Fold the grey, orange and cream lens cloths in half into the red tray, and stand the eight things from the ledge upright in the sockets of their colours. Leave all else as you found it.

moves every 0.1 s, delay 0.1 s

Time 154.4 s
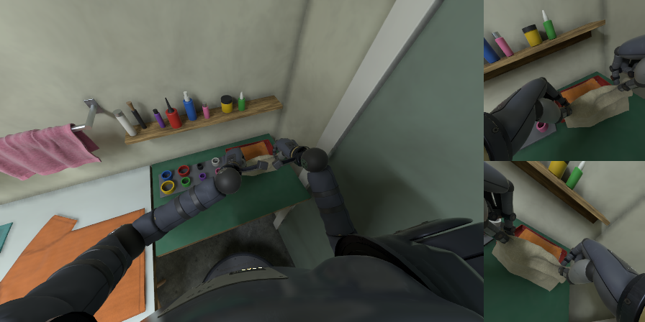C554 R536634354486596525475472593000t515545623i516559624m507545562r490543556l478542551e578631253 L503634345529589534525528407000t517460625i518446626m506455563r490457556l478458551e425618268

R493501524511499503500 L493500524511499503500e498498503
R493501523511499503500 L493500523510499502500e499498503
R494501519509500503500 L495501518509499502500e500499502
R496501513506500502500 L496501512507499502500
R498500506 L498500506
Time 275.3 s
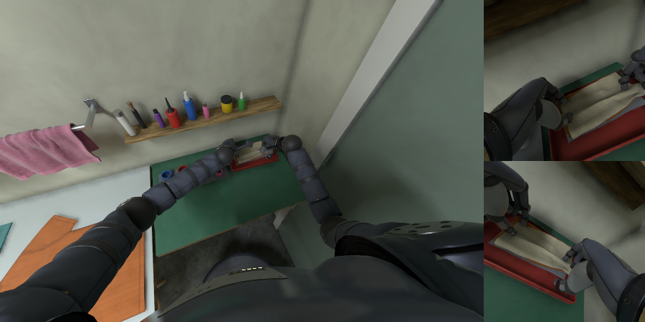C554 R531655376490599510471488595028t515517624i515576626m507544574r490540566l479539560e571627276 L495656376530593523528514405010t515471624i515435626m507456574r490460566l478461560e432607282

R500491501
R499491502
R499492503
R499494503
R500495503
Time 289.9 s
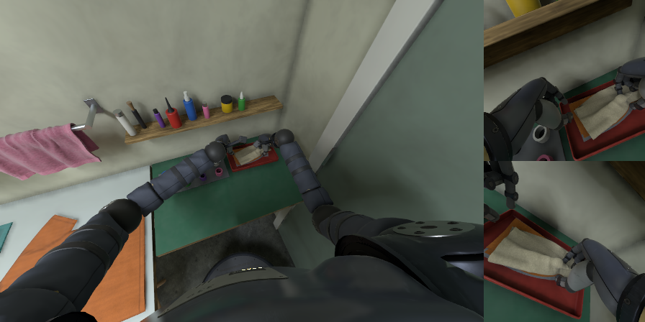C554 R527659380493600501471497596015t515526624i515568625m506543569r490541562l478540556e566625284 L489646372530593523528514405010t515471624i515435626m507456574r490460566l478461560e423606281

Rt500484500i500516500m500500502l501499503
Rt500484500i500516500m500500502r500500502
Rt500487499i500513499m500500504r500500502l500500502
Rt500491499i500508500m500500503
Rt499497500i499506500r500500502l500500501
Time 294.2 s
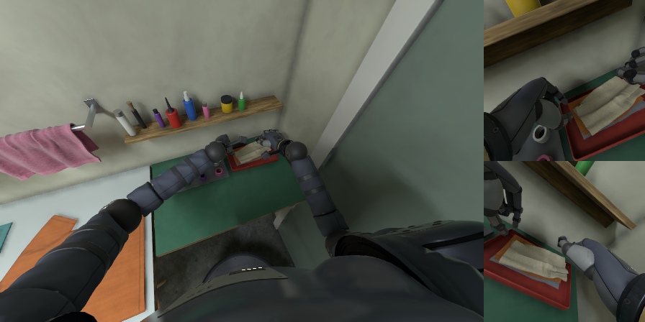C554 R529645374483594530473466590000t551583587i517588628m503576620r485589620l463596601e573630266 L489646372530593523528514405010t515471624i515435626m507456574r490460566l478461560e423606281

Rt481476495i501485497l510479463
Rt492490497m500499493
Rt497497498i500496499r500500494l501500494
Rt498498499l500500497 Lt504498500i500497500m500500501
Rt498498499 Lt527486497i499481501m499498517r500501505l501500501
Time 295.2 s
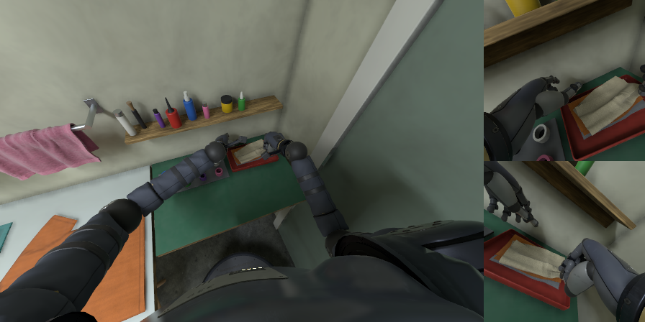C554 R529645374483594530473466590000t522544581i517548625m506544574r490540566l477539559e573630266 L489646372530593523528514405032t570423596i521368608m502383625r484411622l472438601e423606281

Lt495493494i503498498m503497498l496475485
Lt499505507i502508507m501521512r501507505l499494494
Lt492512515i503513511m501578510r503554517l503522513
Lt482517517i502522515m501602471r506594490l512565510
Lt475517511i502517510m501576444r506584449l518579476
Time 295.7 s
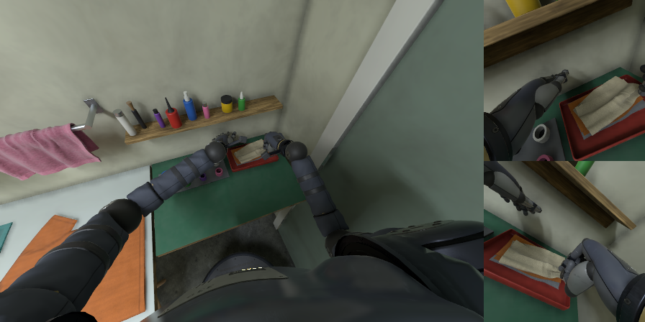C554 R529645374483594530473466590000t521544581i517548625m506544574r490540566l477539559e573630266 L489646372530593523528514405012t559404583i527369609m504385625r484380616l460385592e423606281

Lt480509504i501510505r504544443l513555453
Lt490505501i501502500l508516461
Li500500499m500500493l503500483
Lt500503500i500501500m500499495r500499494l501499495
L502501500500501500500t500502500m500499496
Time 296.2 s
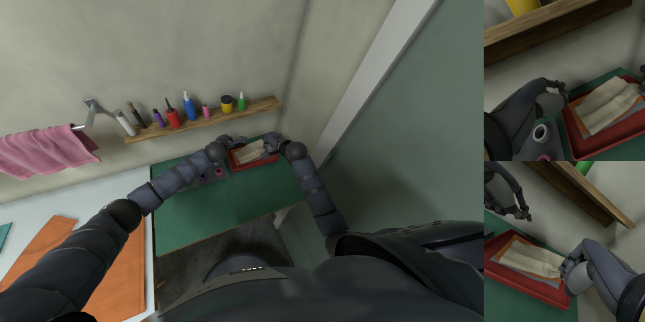C554 R529645374483594530473466590000t521544581i517548625m506544574r490540566l477539559e573630266 L489646372530593523528514405000t533420594i529391623m505461568r491464563l478462558e423606281

R501501500501500500500 L505502499499503501500i500497498
R502503500503500500500 L509503498498507501500i501496498l500500499
R503504500504500501500 L513503498497510502500
R502505500504500501500 L515504499496511502500
R502506500505500501500 L516504499496512502500
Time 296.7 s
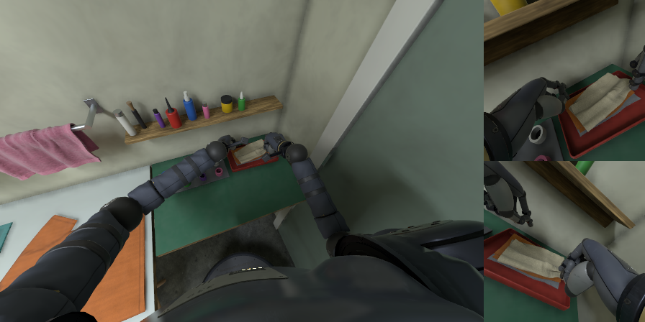C554 R530645374483593533473463589000t521544581i517548625m506544574r490540566l477539559e574630265 L493648371530594518519512403000t533422594i528394624m505460564r490463559l478462555e424605282

R502506500505500501500 L517505500497512502500
R502505500504500501500 L516504502498512502500
R501505501503500501500 L516503503498513503500
R500504501503500501500 L516502504499513503500
R500504501503500501500 L516502504500513502500
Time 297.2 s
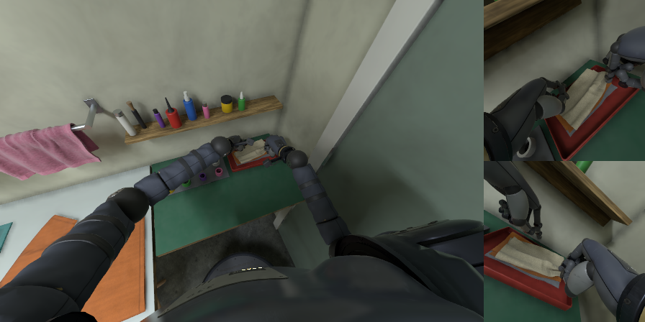C554 R530648374481590540474456586000t521544581i517548625m506544574r490540566l477539559e575631261 L501650371529596506497507400000t533422594i529394624m505460564r490463559l478462554e429600287

R500504501502500501500 L516502504500513502500
R500505502502500501500 L516502504500513502500
R500505502502500501500 L516502505500513503500e516485512
R499506502502500501500 L515504505500513502500e516482513
R499507502 L513505506500511501500e516483511
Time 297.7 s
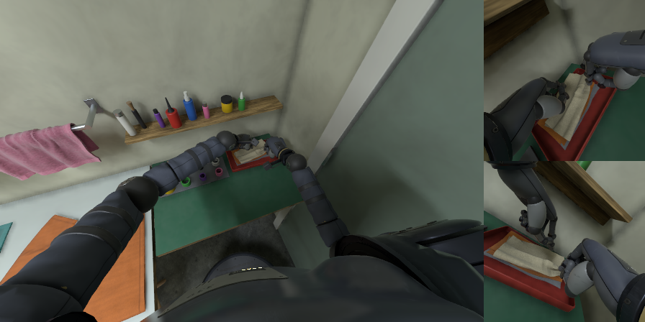C554 R530650375479587544475452584000t521544581i517548625m506544574r490540566l477539559e575631260 L510652373525597499472506404000t533422594i529394624m505460564r490463559l478462554e436595292

R499507502501500500500 L510507504500508501500e516489507
R499505502 L507508503500506501500e514494504
R499504501 L504506502500504500500e510497502
L501503501
hold
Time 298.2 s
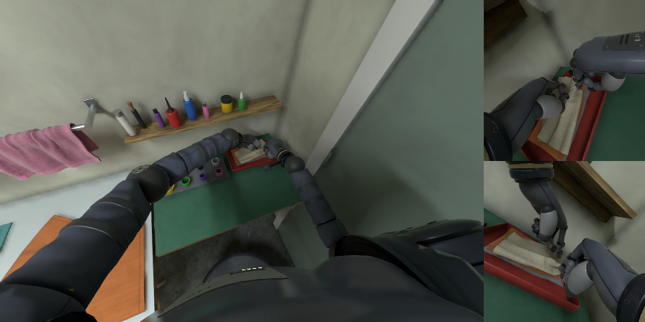C554 R530654376479587545475450583000t521544581i517548625m506544574r490540566l477539559e574631260 L515655375522597495459505409000t533422594i529394624m505460564r490463559l478462554e444589296

hold
R500500500 L500501500
R500501501499500500500 L501501501
R500502501498499499500 L501502502
R499503501497499499500 L501503502
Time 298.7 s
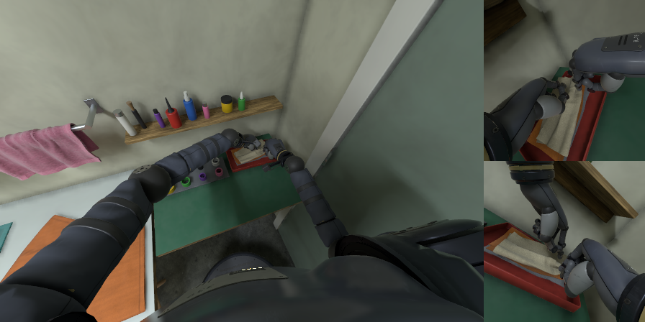C554 R530654377479587545475451583000t521544581i517548625m506544574r490540566l477539559e574631260 L515655375523597495459505409000t533422594i529394624m505460564r490463559l478462554e445589296

R499503501496500499500 L501504501
R499503501 L501504500
R500504502497500499500 L500505500
R500505502496500499500 L500505500
R500505502497500499500 L500505500
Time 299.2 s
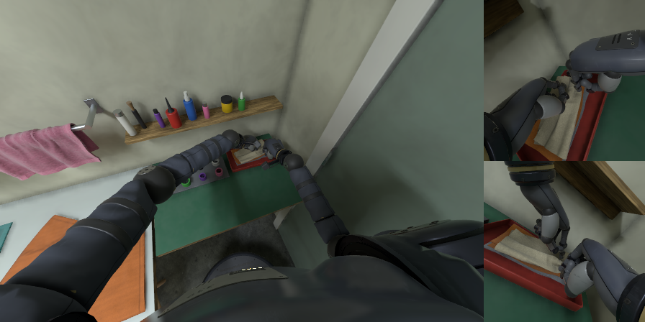C554 R530656377481590539473457586000t521544581i517548625m506544574r490540566l477539559e574630263 L516658376523597495459505409000t533422594i529394624m505460564r490463559l478462554e447590295

R499506501498500499500 L499506500
R499505501 L500505500
R499504501 L500503500
hold
L500501500
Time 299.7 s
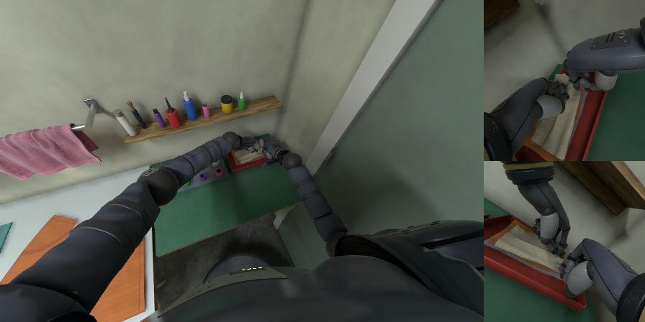C554 R529659378481591537473459587000t521544581i517548624m506544574r490540566l477539559e573630265 L515660376523597495459505409000t533422594i529394624m505460564r490463559l478462554e449591295

R500501500
Li500495497
Ri500501500 Li500494497
Li500494496
L500500500i501494495
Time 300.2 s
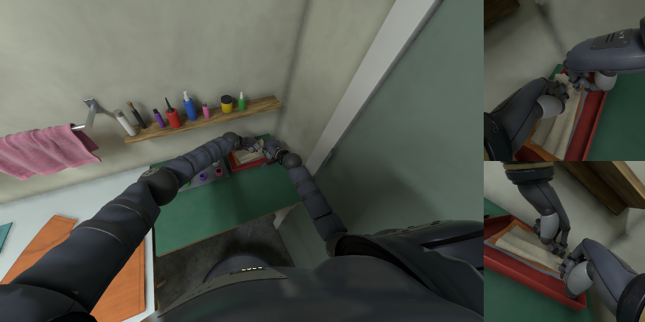C554 R529659378481591537473459587000t521544581i517548624m506544574r490540566l477539559e573630265 L515660376523597495459505409000t533422594i528393624m505460564r490463559l478462554e449591295

Ri500499500 Li501494495
Ri500498500 Li501497497
Ri500499500 Li500501500
Li500502502
Ri500501500
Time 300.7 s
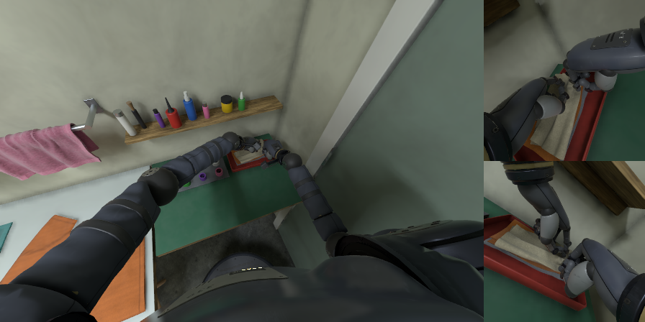C554 R529659378481591537473459587000t521544581i517547624m506544574r490540566l477539559e573630265 L515660376523597495459505409000t533422594i529389620m505460564r490463559l478462554e449591295

R500501500
R500502500 L500501499i500501500
L500502499
R500503499i499503501 L499502499
hold
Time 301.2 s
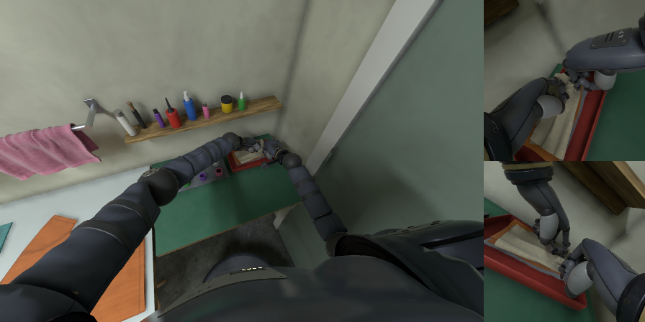C554 R529659378481591537473459587000t521544581i518546624m506544574r490540566l477539559e573630265 L515661376523597495459505409000t533422594i529390621m505460564r490463559l478462554e449591295

Ri499503501
hold
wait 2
Ri500501500 L500501500
L500502500
hold
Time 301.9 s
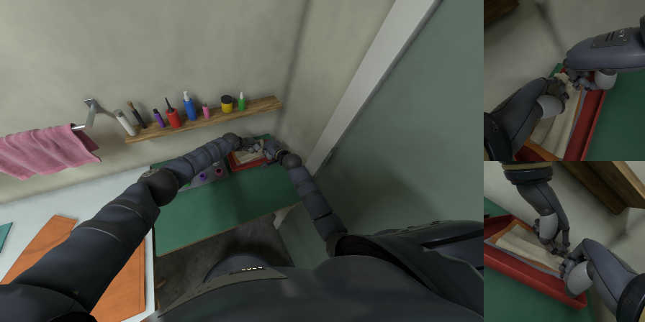C554 R529659378481591537473459587000t521544581i517549625m506544574r490540566l477539559e574630265 L515661376523597495459505409000t533422594i529390621m505460564r490463559l478462554e449591295

Ri500499500
Ri500498499 L500501501
Ri500499500
hold
Ri500499499 L500501500
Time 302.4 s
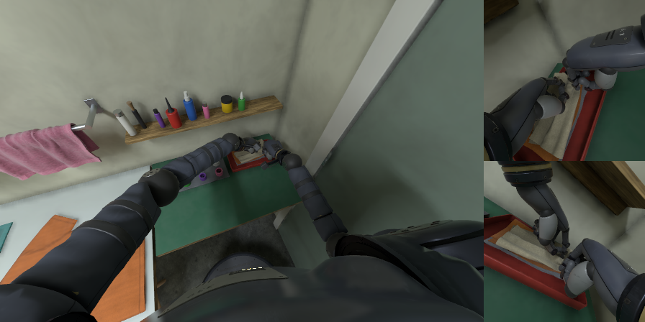C554 R529659378481591537473459587000t521544581i517548625m506544574r490540566l477539559e574630265 L515661376523597495459505409000t533422594i529390621m505460564r490463559l478462554e450591295

hold
Li499500501
hold
R500503500i500499500
Ri500498499 Li500501500
Ri501496499
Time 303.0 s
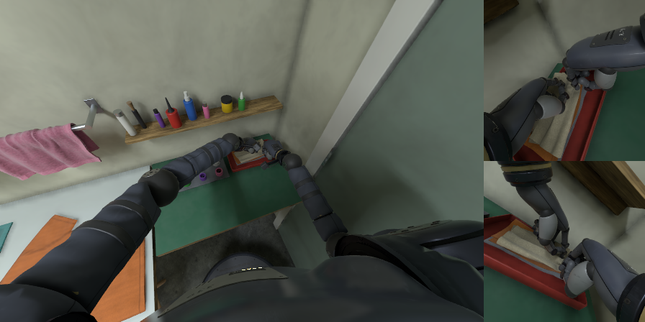C554 R529659378481591537473459587000t521544581i517549624m506544574r490540566l477539559e574630265 L515661376523597496459506409000t533422594i529390622m505460564r490463559l478462554e450592295

Ri501494498
Ri501493497
R500504498499500500500i501491496
R501504497i502491496
R501504496i502490496
R501504496i502490496
R501504496i501490495
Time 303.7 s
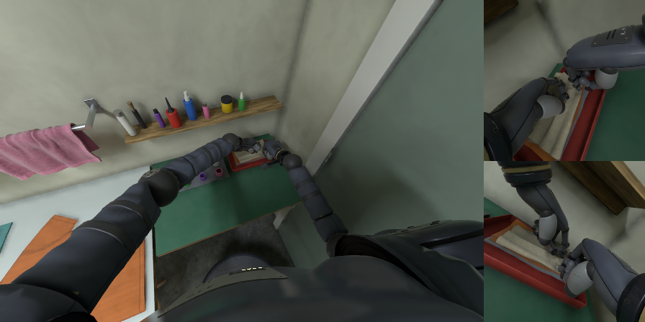C554 R530659378481591537473459587000t521544581i519544623m506544574r490540566l477539559e574630264 L515661376523597496459506409000t533422594i529391622m505460564r490463559l478462554e450592295

R501505496
R502505496 Li498499499
R502505496i502492496
hold
R501505498
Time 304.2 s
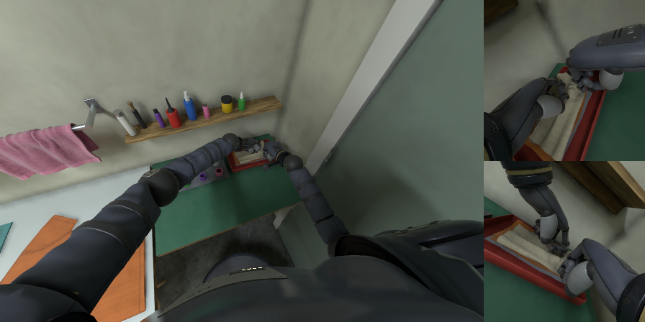C554 R530659376481591537473459587000t521544581i519539621m506544574r490540566l477539559e574630263 L515661376523597496458506409000t533422594i529390621m505460564r490463559l478462554e450592295

hold
Ri501495497
Ri501495498
Ri501496498
Li500500501
Ri501496497
Ri501497498
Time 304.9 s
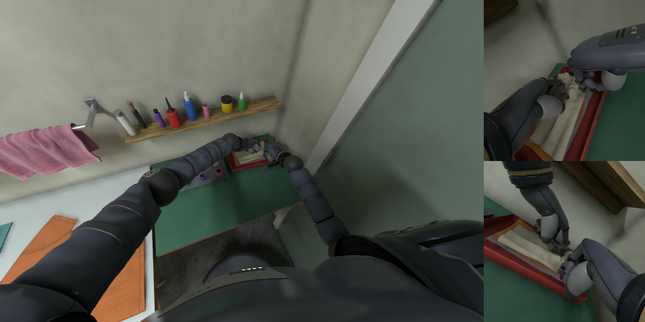C554 R530659376481591537473459587000t521542581i519540622m506544574r490540566l477539559e575630263 L515661376523597496459506409000t533422594i528390621m505460564r490463559l478462554e450592295

Ri500498498
hold
Ri499502501 L500498500
Ri499502501 L500494500
L500492500
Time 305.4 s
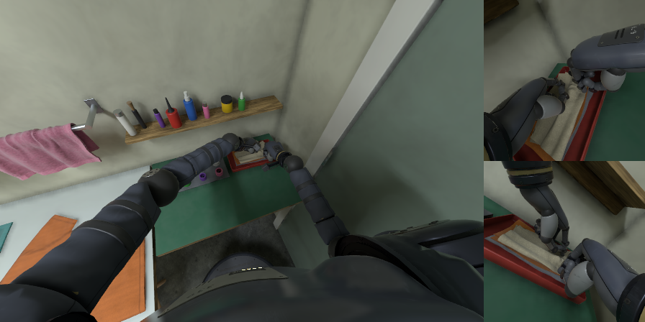C554 R530659376481591537473459587000t521544581i519541621m506544574r490540566l477539559e575630263 L515661376523597496459506409000t533422594i528390622m505460564r490463559l478462554e449591295

L501492499
L501494497
L502496495
L502499494
Ri499500500 L502500496
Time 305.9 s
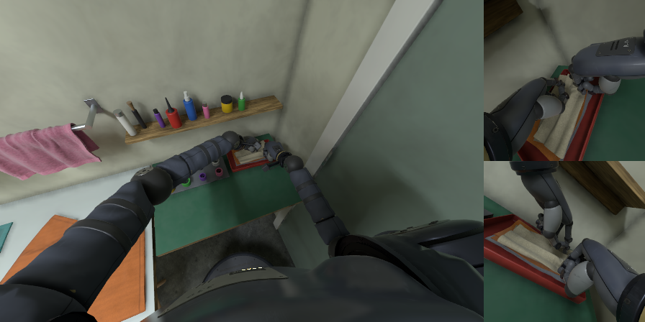C554 R530659376481591537473459587000t521544580i518541621m506544574r490540566l477539559e575630263 L516657374523597495459505409000t533422594i528390622m505460564r490463559l478462554e445591295

L500501498
hold
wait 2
Ri500499500
hold
L501501501
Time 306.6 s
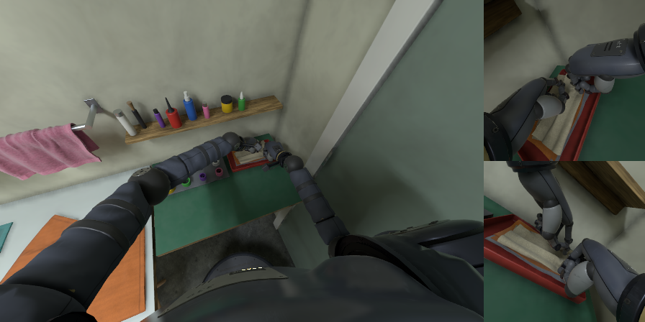C554 R530659376481591537473459587000t521544580i518541621m506544574r490540566l477539559e575630263 L516657373523597495459505409000t533422594i528390622m505460564r490463559l478462554e444591295

hold
Ri499500500
Ri499501500
hold
Ri499502500
